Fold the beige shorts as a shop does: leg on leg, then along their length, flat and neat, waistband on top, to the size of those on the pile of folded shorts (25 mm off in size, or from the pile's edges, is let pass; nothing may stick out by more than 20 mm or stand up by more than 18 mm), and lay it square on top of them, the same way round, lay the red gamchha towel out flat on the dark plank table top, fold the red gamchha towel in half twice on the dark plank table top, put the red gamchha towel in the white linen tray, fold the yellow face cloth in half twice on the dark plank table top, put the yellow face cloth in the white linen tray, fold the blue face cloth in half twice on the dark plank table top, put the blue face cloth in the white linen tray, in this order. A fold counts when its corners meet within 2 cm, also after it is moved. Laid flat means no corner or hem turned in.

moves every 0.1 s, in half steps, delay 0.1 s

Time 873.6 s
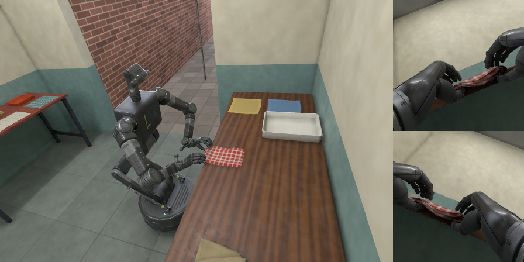C535 R478744510594532509533406490031t515525624i521570625m504573625r487569622l472571609e407710445 L488744535572532438468594511021t516467622i521432624m504429624r487430622l472428609e455719638

R496498501i500496500m500495500 L496498501i500504500m500505500r500504500l500504500
Rt500503500i500495500r500495500l500495500 L496498501t500496500i500505500m500505500r500505500l500505500
Rt500503500i500496500m500495500 Li500505500m500505500r500504500
R498498501t500503500i500495500m500495500r500495500l500495500 L496498501t500497500i500505500m500505500r500505500l500504500
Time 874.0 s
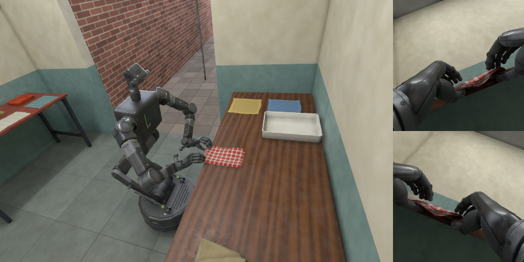C535 R478744510594532509533406490023t515528624i521564625m504567625r487564622l472566609e407710445 L487744535571531437468594510022t515471624i521435625m504433625r487436622l472434609e455719638

R496498499t499503500i500496500m500495500 Lt500497500i500505500m500505500l500504500
Rt499503500i500495500m500495500r500495500l500495500 L496498501t500496500i500505500m500505500r500505500l500504500
Rt500504500i500496500m500495500 Li500505500m500505500l500504500
R498498501502500499500t500504500m500495500 Lt499496500m500504500
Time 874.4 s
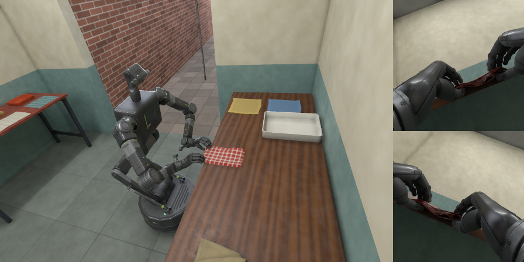C535 R477744510594532509533406490014t515531624i521558626m504561625r487559622l472560609e406710445 L487744535571531437468594510011t516467624i521441626m504440626r487441622l472439609e455719638

Rt500504500i500497500m500495500r500497500l500498500 L498498501t499496500i500504500m500505500r500502500l500503500
Rt500504500i500495500m500495500r500494500l500494500 Lt500496500i500506500m500506500r500506500l500504500
R498498501t500504500i500494500m500494500 Lt500495500i500507499m500506499l500504500
Rt500505500i500493499m500494499r501494499l501494500 L498500501t500494500i500508498m500508499r500506499l500504500
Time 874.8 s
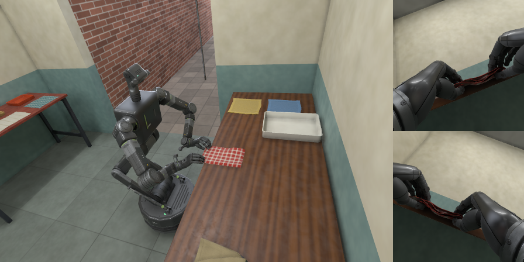C535 R477744510594532509532406489005t515535624i521554626m504556626r487554622l472556610e406710445 L486743535572531437468594510005t515464625i521444626m504444627r487445622l472443609e454719638

Rt500507500i500493498m500492499r501493499l501495500 Lt500497499m501508498r500507499l500504500
Rt501509498m500495498 Lt500490497m501505497l500505500
Rt502524491i498487494m501491495r501495498 Lt502475491i498513495m501508495r501506498
Rt504537483i497480491m501487493r502492496 Lt504463484i497519492m501511494r502508496
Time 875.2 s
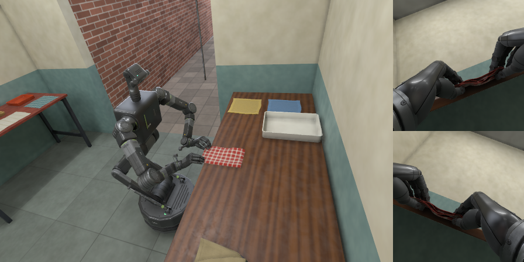C535 R477743510595531509532406489004t515534626i522551626m503553628r487552623l473549610e406710445 L486743535572531437468594510004t515466626i522447626m504447627r486448624l472449609e454719639

Rt505540480i497477489m501485493 Lt505459480i497523490m501513494r503509496
Rr501493497 Lm501513493
Lm501514493r502508496
Lt504459479i496523489
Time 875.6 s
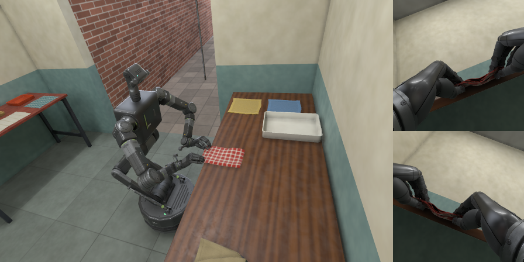C535 R477743510595531509532406489001t515535625i522551626m501552627r487549622l473549610e406710445 L486743535572530437469594510001t516464626i523448626m503447627r487448623l472451609e455719639

hold
hold
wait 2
R502498499502500508500 L501498502502500508500
R502488499504500511500e503484489 L501488502504500513500
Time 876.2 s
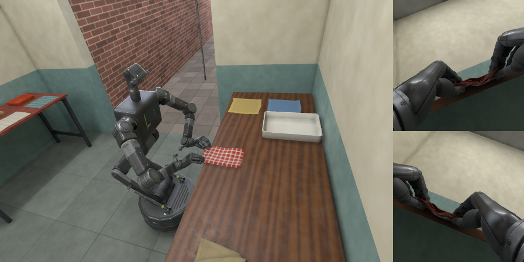C535 R477743510595531509532406489001t515535625i522551626m501552627r487549622l473549610e406710445 L486743535572530437469594510001t515464626i521448626m501448626r487449623l472451609e455719639

R503474497506500517500e502472480 L501476502506500519500
R503464497507500523500r501496498e500466475 L500466500507500523500
R505456496508500525500t505540480e497462472 L502458499509500527500
R506454498508500525500e498462475 L506454498509500527500
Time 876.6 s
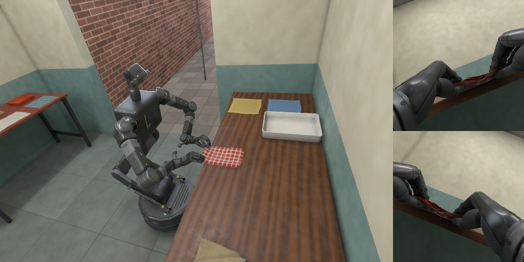C535 R477739510591541510542410486001t515535626i522551626m501552627r488545620l473549610e406706441 L486739536568541439458590513001t515464625i521447626m501449626r488452621l472451609e456716642

R511454496508500525500t505541480m504486493e501460477 L510454497508500525500
R515456495508500525500e503458478 L511456496508500525500
R519456494506500525500 L515456495508500525500
R521454493506500525500 L519454494508500525500
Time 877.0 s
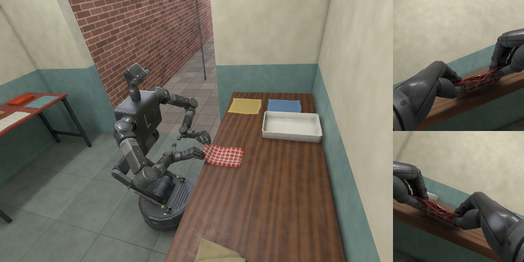C535 R479732509583555513556419482001t515535626i522551626m501551627r488544620l473549610e406698436 L488732535559555441443580518001t515464626i521447626m501449626r488452621l472451609e459711644

R523454493509500527500 L520454496509500527500e531458498
R523454493509500527500 L522452495509500527500e534454495
R523452493508500525500 L521452493508500525500e535454493
R523448493508500525500 L521450493508500525500e534454489
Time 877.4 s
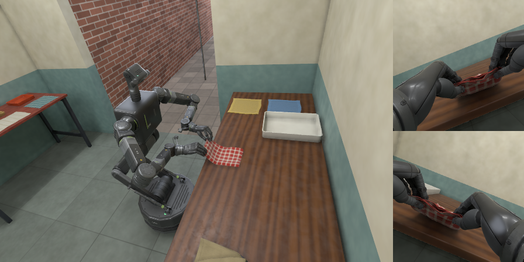C535 R483723508572568516570432478001t515535626i522551626m501551627r488544620l473549610e408688433 L491723534548568445430568523001t515464626i521447626m501449626r488452621l472451609e465703644

R523446493508500525500 L521446493508500525500e534448489
R525442492509500527500 L523442493509500527500
R524440490509500527500 L525440492509500527500
R526438489509500527500e510426497 L527438491509500527500
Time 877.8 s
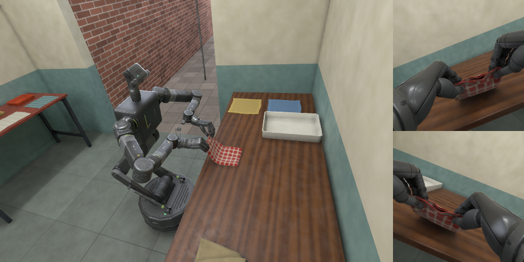C535 R488714507559578520580446474001t515535626i522551626m501551627r488544620l473549610e410677431 L496714533536578449420554526001t515464626i521447626m501450626r488452621l472451609e471694642

R527436491508500525500 L527434491509500527500
R529434491506500525500 L529434491508500525500
R527432491506500525500 L529432491508500525500e523436480
R527432491508500525500 L527434491508500525500e520438479
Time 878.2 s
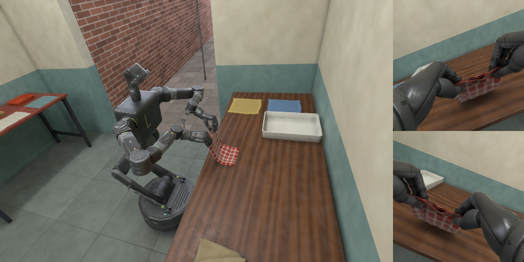C535 R493702505545586525588462472001t515535626i522551626m501551627r488544620l473549610e411663430 L501702531521586454412537529001t515464626i521447626m501450626r488453621l472451609e477682638

R529430491508500525500 L529430491508500525500e519440475
R530432490508502525500 L530432490508500525500e518448471
R529430491507500523500 L530430490507500523500e515450470
R527430491507500521500 L527428493507500521500
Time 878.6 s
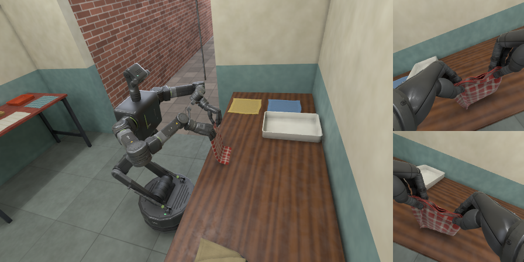C535 R498689503530591529593479470001t515535626i522551626m501551627r488544620l473549610e413651433 L507689529506591458407521530001t515464626i521447626m501450626r488453621l472451609e481671634

R517426494506500519500 L515426495506500517500
R508428498505500515500 L508426498505500515500
R502426499504500513500 L502426499504500513500
R498428501504500511500 L500426500504500511500
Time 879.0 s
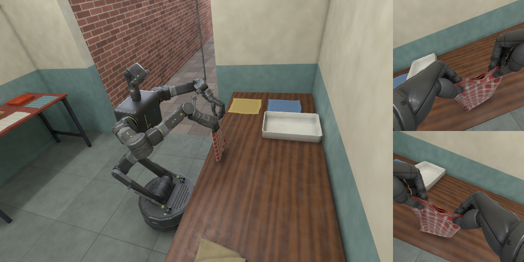C535 R502675502518593533595493469001t515535626i522551626m501551627r488544620l473549610e415643436 L510675528494592462405507531001t515464626i521447626m501450626r488453621l472451609e483662628

R496426501503500510500 L496426501502500508500
R494428502502500506500e504464518 L494428502502500506500
R494438502501500504500e501468515 L492440502501498504500
R492454502e502474514 L492454502501500504500
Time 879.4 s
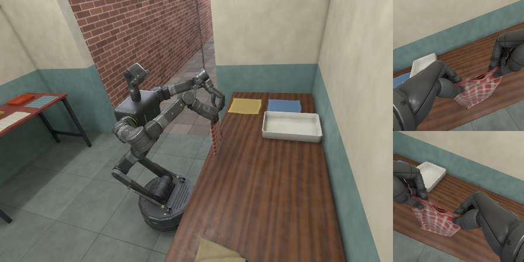C535 R502661502512593536595500469001t515535626i522551626m501551627r488544620l473549610e416637439 L510661528489593464405500531001t515464626i521447626m501450626r488453621l472451609e484654623

R494474502501500502500 L494474502
L498488501
hold
hold
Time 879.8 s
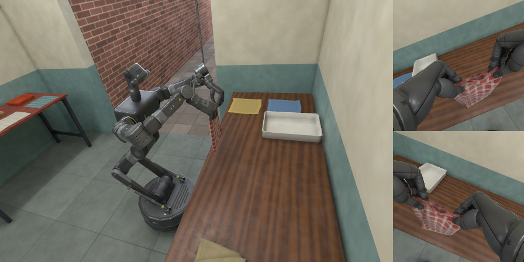C535 R501655502510593536595501470001t515535626i522551626m501551627r488544620l473549610e416633441 L509655528487593465405498531001t515464626i521447626m501450626r488453621l472451609e483650621

R498498501
hold
hold
hold
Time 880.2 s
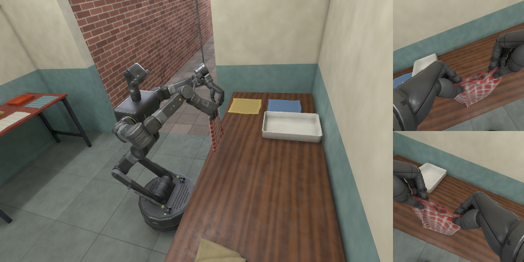C535 R501655502510593536595501470001t515535626i522551626m501551627r488544620l473549610e416633441 L509655528487593465405498531001t515464626i521447626m501450626r488453621l472451609e483650621

hold
hold
hold
hold
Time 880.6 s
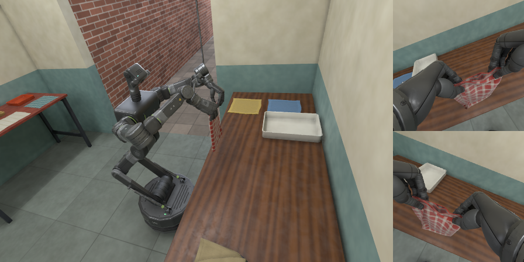C535 R501655502510593536595501470001t515535626i522551626m501551627r488544620l473549610e416633441 L509655528487593465405499531001t515464626i521447626m501450626r488453621l472451609e483650621

hold
hold
hold
hold
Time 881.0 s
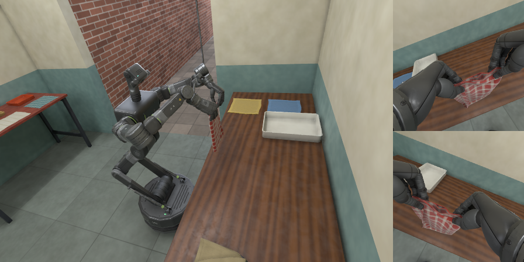C535 R501655502510593536595501470001t515535626i522551626m501551627r488544620l473549610e416633441 L509655528487593465405498531001t515464626i521447626m501450626r488453621l472451609e483650621

hold
hold
hold
hold
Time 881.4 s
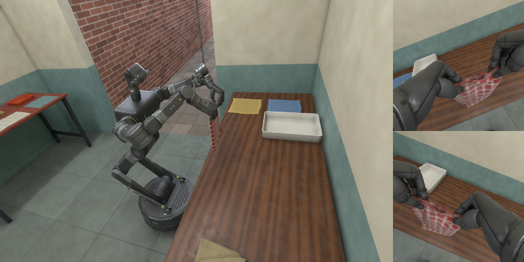C535 R501655502510593536595501470001t515535626i522551626m501551627r488544620l473549610e416633441 L509655528487593465405498531001t515464626i521447626m501450626r488453621l472451609e483650621

hold
hold
hold
hold
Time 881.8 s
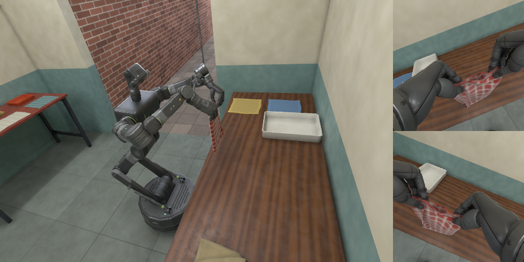C535 R501655502510593536595501470001t515535626i522551626m501551627r488544620l473549610e416633441 L509655528487593465405498531001t515464626i521447626m501450626r488453621l472451609e483650621

hold
hold
hold
hold
hold
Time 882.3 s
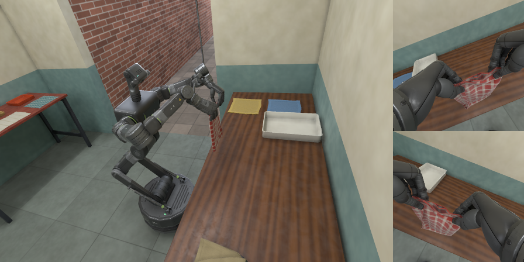C535 R501655502510593536595501470001t515535626i522551626m501551627r488544620l473549610e416633441 L509655528487593465405498531001t515464626i521447626m501450626r488453621l472451609e483650621

B502502500
B506507500
B512513500
B519519500
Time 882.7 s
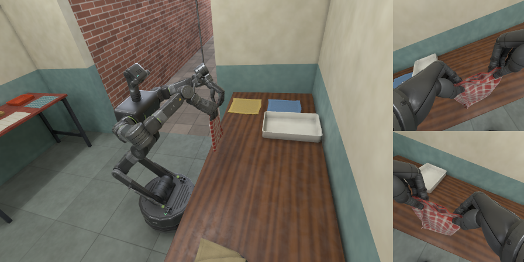C535 R502655502511593536595501470001t515535626i522551626m501551627r488544620l473549610e418633442 L510655528487593465405499531001t515464626i521447626m501450626r488453621l472451609e485650622

B525526500
B530532501
L504500505 B534536501
B539540501
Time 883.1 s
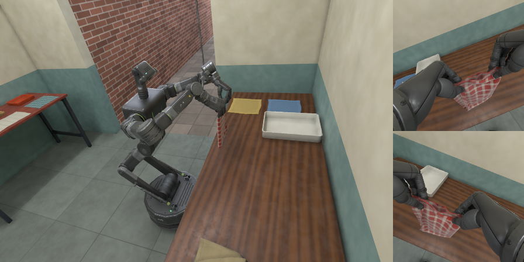C535 R515655510510593536595501470001t515535626i522551626m501551627r488544620l473549610e430634448 L523655535487593465405499531001t515464626i521447626m501450626r488453621l472451609e497650629

B542544500
B544547500
B547550500
B548550501
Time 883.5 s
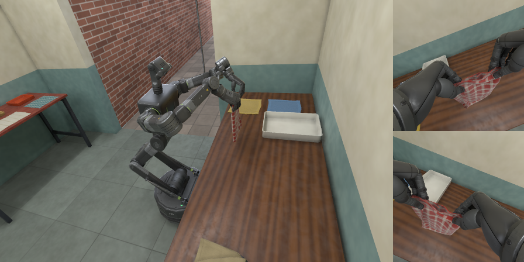C535 R537655522510593536595501470001t515535626i522551626m501551627r488544620l473549610e453634461 L546655547487593465405499531001t515464626i521447626m501450626r488453621l472451609e520650641

B549552501
B550553501
B548550500
B546548500
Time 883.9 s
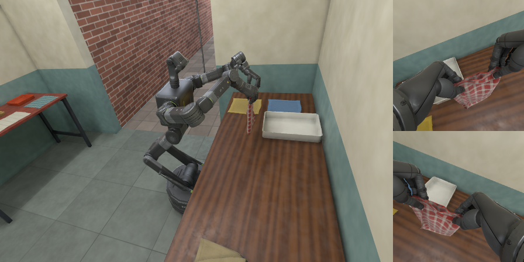C535 R565655537510593536595501470001t515535626i522551626m501551627r488544620l473549610e480634475 L573655563487593465405498531001t515464626i521447626m501450626r488453621l472451609e547650656

B545547500
B541544501
B538540501
B534536501
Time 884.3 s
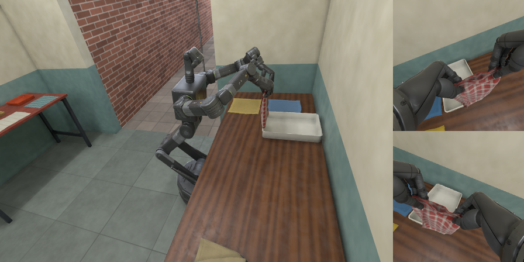C535 R589655551510593536595501470001t515535626i522551626m501551627r488544620l473549610e504633488 L597655576487593465405498531001t515464626i521447626m501450626r488453621l472451609e571650669

B529531500
B524525500
B518518500
B512512500
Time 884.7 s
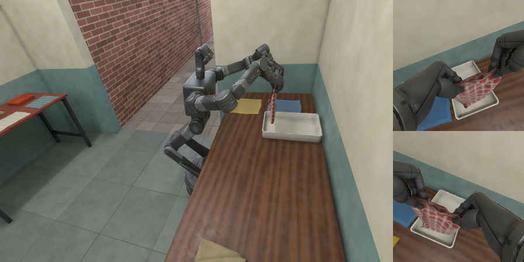C535 R606655560510593536595501470001t515535626i522551626m501551627r488544620l473549610e521633497 L614655586487593464405498531001t515464626i521447626m501450626r488453621l472451609e587650678

B506507500
hold
hold
hold
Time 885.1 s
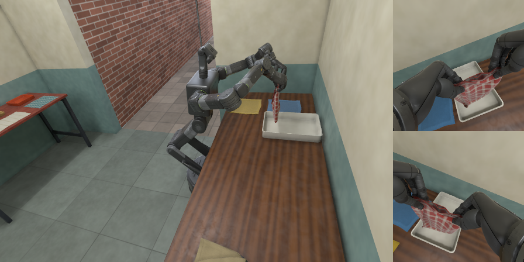C535 R610655562510593536595501470001t515535626i522551626m501551627r488544620l473549610e525633500 L618655588487593465405498531001t515464626i521447626m501450626r488453621l472451609e591650681

hold
hold
hold
hold
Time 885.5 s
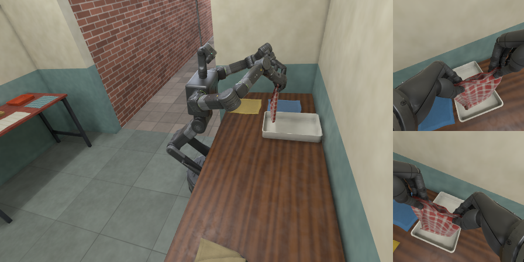C535 R610655562510593536595501470001t515535626i522551626m501551627r488544620l473549610e525634500 L618655588487593465405498531001t515464626i521447626m501450626r488453621l472451609e591650681

hold
hold
hold
hold
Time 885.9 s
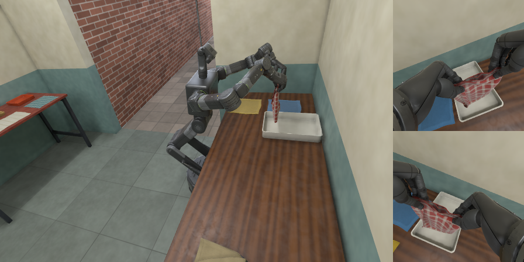C535 R610655562510593536595501470001t515535626i522551626m501551627r488544620l473549610e525633500 L618655588487593465405499531001t515464626i521447626m501450626r488453621l472451609e591650681

hold
hold
hold
hold
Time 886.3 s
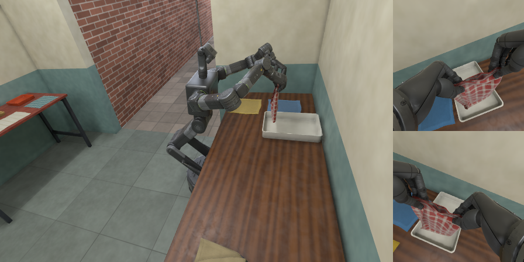C535 R610655562510593536595501470001t515535626i522551626m501551627r488544620l473549610e525633500 L618655588487593465405498531001t515464626i521447626m501450626r488453621l472451609e591650681

hold
hold
hold
hold
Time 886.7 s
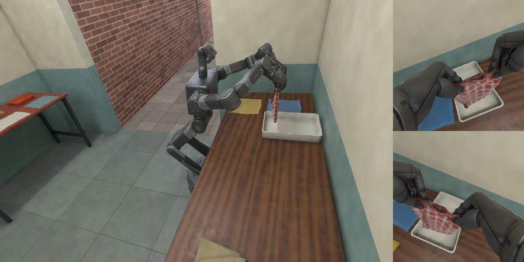C535 R610655562510593536595501470001t515535626i522551626m501551627r488544620l473549610e525633500 L618655588487593465405499531001t515464626i521447626m501450626r488453621l472451609e591650681

hold
R492506502 L492506502
R489516504 L489516504499500498500
R483528505499500498500 L483528507
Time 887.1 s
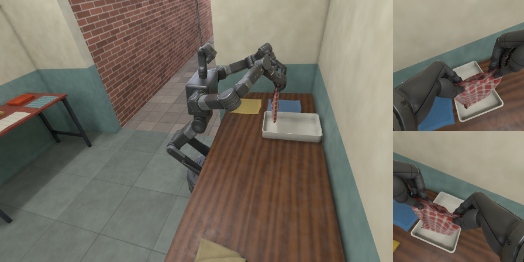C535 R609655562510593536595501470001t515535626i522551626m501551627r488544620l473549610e525634500 L618655588487593465405499531001t515464626i521447626m501450626r488453621l472451609e591650681

R480534509499502498500 L482534508
R478540509 L480540509
R480542509 L479542507
R481544506 L481544506
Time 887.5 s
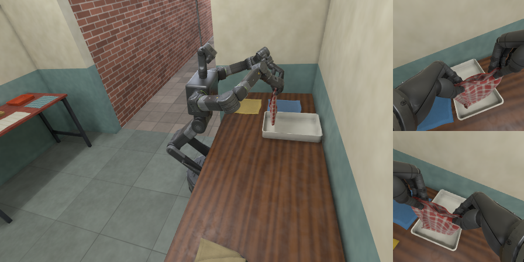C535 R606662563511593536595500469001t515535626i522551626m501551627r488544620l473549610e524636497 L614662589488593464405499531001t515464626i521447626m501450626r488453621l472451609e591655684

R481544506 L483544505
R483546505e494518489 L485546505
R485546505501500502500e495514491 L485546505
R490542503 L490542503501502502500
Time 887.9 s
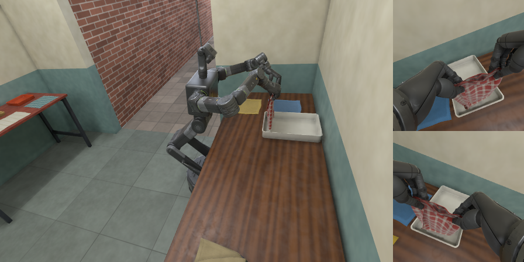C535 R603671564511593536595500469001t515535626i522551626m501551627r488544620l473549610e523640495 L611671590488593464405499530001t515464626i521447626m501450626r488453621l472451609e591660687

R500534500501500504500 L498534501501500504500
R517526495502500508500 L517526495502500508500
R534518489503500510500 L534518489503500510500
R544518486503500510500 L546516485503500510500
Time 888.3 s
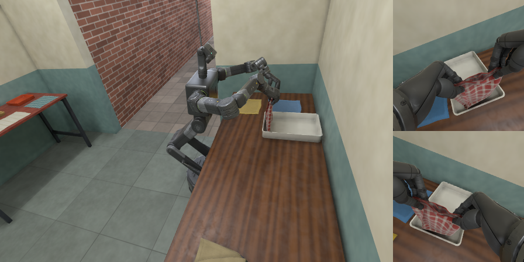C535 R603679564509593537595503469001t515535626i522551626m501551627r488544620l473549610e523643495 L611679590486593465405497531001t515464626i521447626m501450626r488453621l472451609e591664688

R546518485502500508500 L546518485503500510500
R542520487502500508500 L542520487502500508500
R537520486502500506500 L538520488502500506500
R536524488501500504500 L536524488501500504500
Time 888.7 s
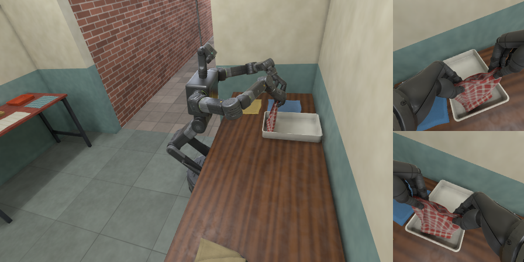C535 R612683561503592539595510469001t515535626i522551626m501551627r488544620l473549610e528646497 L620683587479592467405490531001t515464626i521447626m501450626r488453621l472451609e592665683

R534526489501500504500 L534526489501500504500e503504484
R534528489501500504500e519510515 L534528489
R532528490501500504500 L532526490501500502500
R532526490 L532528490501500502500
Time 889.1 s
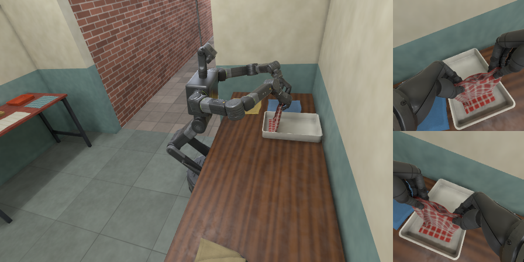C535 R619689559499592540594514470001t515535626i522551626m501551627r488544620l473549610e532649500 L628688585476592468406486531001t515464626i521447626m501450626r488453621l472451609e592666680

R532528490501500502500 L530528490501498504500
R530530488501502502500 L530530490
R530532490501502502500 L530530490501500502500
R529532491501500502500 L531534492501500502500
